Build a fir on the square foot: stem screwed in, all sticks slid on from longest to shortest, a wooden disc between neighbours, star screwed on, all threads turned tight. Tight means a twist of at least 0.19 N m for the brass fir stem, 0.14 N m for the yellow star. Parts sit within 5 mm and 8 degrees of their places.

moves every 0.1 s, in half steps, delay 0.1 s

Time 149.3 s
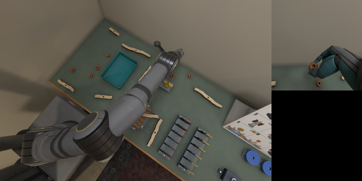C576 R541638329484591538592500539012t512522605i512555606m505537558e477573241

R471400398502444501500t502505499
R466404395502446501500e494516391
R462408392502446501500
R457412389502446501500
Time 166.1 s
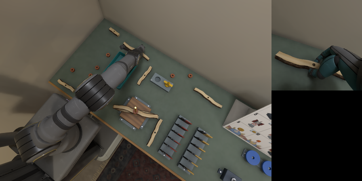C576 R499678359472591532576500565010t513523604i513553604m505537560e469585271

Rt500507499i501495499
Rt500505499i500496499m500500497
hold
Rm500500497
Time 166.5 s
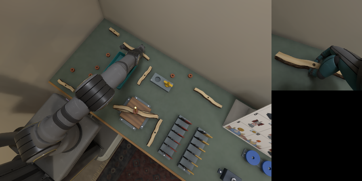C576 R499678359472591532576500565010t513523604i513554605m506537557e469585271

R500496500
R500482500
R500462500
R500434500t501506499i501494499m500501499
R501410498
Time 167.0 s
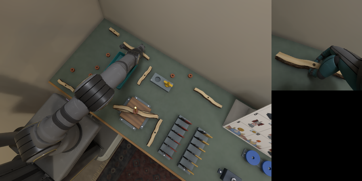C576 R499676359472591532576500565010t513523604i513554605m506537554e468584271

R501390498e495446459
R500380500e496446455
R500384500
R500396500t501507498
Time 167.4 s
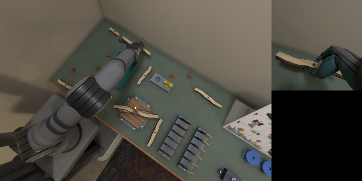C576 R499661359472591532576500565010t513523604i513554605m506538553e467576265

R500420500
R500444500
R500468500t500506499i501493498
hold
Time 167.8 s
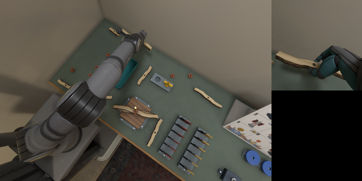C576 R499647359473591532576500565010t513523604i513554605m506538553e466570261

hold
hold
hold
hold
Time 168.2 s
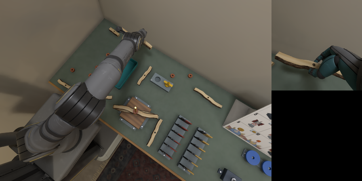C576 R499645360472591532576500565010t513523604i513553605m506538553e466570260

B500495500
B499487500
B498477500
B497468499
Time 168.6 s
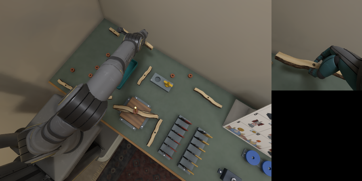C576 R501645358473591532576500565010t513523604i513553605m506538553e468570259

R502498497 B496459499
B495450499
B495441500
Rt501508498 B495436499
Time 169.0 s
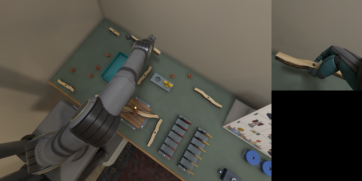C576 R513645347473591532576500565010t513523604i513553605m506538553e481570247

Ri501494499 B495433499
B494432499
Rt501507499 B494430499
B493429499
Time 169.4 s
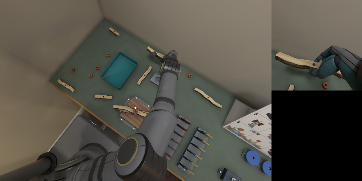C576 R537645328473591532576500564010t513523604i513554606m506538553e503571229

B494429500
B494431500
B494434499
B494438499
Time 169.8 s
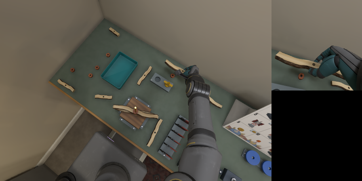C576 R560645309473591532577500564010t513523605i513554606m506538553e526571210

B495444499
B496451499
B497460499
B497465500
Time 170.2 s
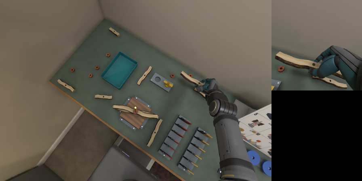C576 R578644293472590533577500564010t513523605i513554606m506538553e543571195

B498475500
B499487500
hold
hold
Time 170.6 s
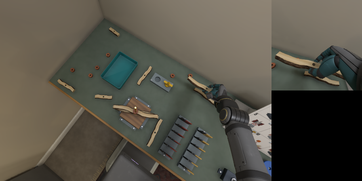C576 R584645288473591532577500564010t513523605i513554606m506538553e551570190

hold
hold
hold
R485490497500494500500
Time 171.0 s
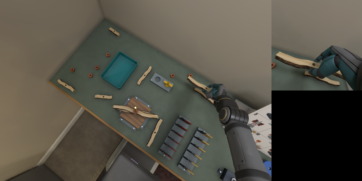C576 R584645289473591532577500564010t513523605i513554606m506538553e551570190

R466478494500486500500
R437460490500476500500
R415446488500466500500
R397432486500458500500
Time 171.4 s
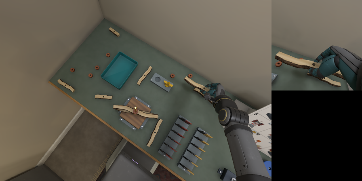C576 R578641288471591530572500570010t513523605i513554606m506538553e550568187

R387424484500454500500t501508498i501491498
R380420482500452500500t501510497i501490497
R377420480499450502500t501511496i501488496
R376420482499450502500t501513496i502487495
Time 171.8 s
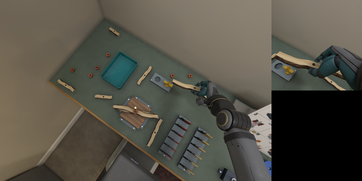C576 R561629285465591523554500584010t513524604i513554606m506538553e550564180

R376418482499450502500t501514495i502486495
R378418483501450503500t501515495i502486495m500500499e505498474
R376418482501450503500e504502483
R378418483501450503500e504504493
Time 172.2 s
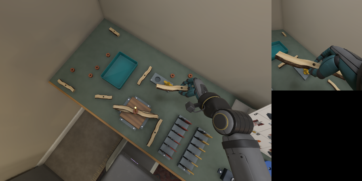C576 R542617282460591513530500595009t513524604i513553605m506538553e549562174

R376418482500450500500
R376418482500450500500
R376418482500450500500
R377420480499450502500
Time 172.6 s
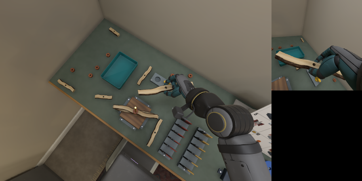C576 R523604280458591502505500600009t513524604i513553605m506538552e549562174

R380428475499450502500
R399454461499458502500
R424484449499468502500
R453508448
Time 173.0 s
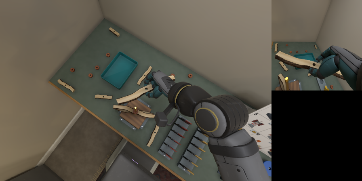C576 R505594275459591491480500598009t513524604i513553605m506538552e548561178

R477518459501490503500
R490516475t501513496i502487496
R499512487t500508498i501492498
Rt500506499i501494499
